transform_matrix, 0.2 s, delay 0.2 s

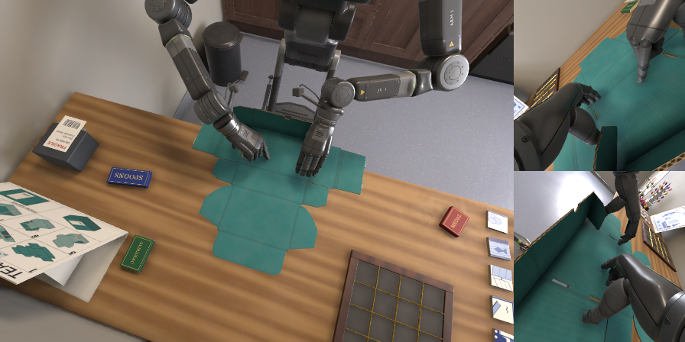R 461 -84 833, 0 -1 -100, 8 100 -1, 69, tips 14 -10 123, 16 104 124, 6 43 74, -10 40 66, -21 39 60. L 445 88 849, 9 -1 -100, -99 13 -9, 81, tips 15 1 125, 21 -95 126, 4 -96 125, -12 -96 122, -28 -97 106. Base. Camera 852 40 1590, -40 -10 -91, -28 96 1
right matrix: -0.997 0.080 0.004 0.461 0.080 0.997 -0.008 -0.084 -0.005 -0.008 -1.000 0.833; gripper: 0.069; thumb: 0.014 -0.010 0.123; index: 0.016 0.104 0.124; middle: 0.006 0.043 0.074; ring: -0.010 0.040 0.066; little: -0.021 0.039 0.060
left matrix: -0.126 -0.988 0.088 0.445 -0.992 0.126 -0.009 0.088 -0.002 -0.089 -0.996 0.849; gripper: 0.081; thumb: 0.015 0.001 0.125; index: 0.021 -0.095 0.126; middle: 0.004 -0.096 0.125; ring: -0.012 -0.096 0.122; little: -0.028 -0.097 0.106
base: 0.000 0.000 0.000

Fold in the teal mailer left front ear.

right matrix: -0.998 0.069 -0.004 0.457 0.069 0.998 -0.015 -0.084 0.003 -0.015 -1.000 0.821; gripper: 0.065; thumb: 0.013 -0.005 0.124; index: 0.019 0.111 0.121; middle: 0.006 0.043 0.075
left matrix: -0.171 -0.985 -0.033 0.422 -0.985 0.171 0.005 0.057 0.000 0.033 -0.999 0.840; gripper: 0.082; middle: 0.004 -0.095 0.125; ring: -0.012 -0.097 0.122
